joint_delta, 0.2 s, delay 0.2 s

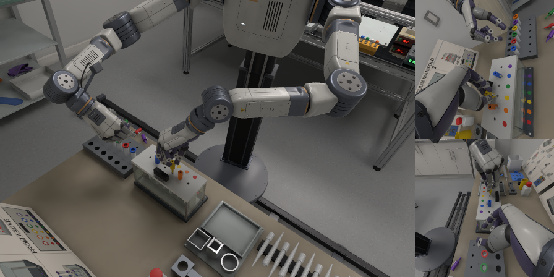R joints 59 38 -54 52 109 -93 -41, 563 -256 970, -57 24 -79, 47 88 -7, 13, tips 15 27 125, 15 66 125, 6 44 75, -10 41 66, -21 39 59. L joints 74 13 -85 76 68 -49 -5, 619 -78 976, 16 6 -99, -40 92 0, 5, tips 15 -36 125, 25 -55 126, 6 -56 125, -10 -43 56, -22 -42 51. Torso joints 781. Camera 1085 157 1593, -68 -20 -71, -37 92 9

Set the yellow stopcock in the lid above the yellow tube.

R469531465614449476275501t500500500i500500500m500500500r500500500l499500500 L500500500500500500501495t501491498i498507498m500503499r500500500l500500500
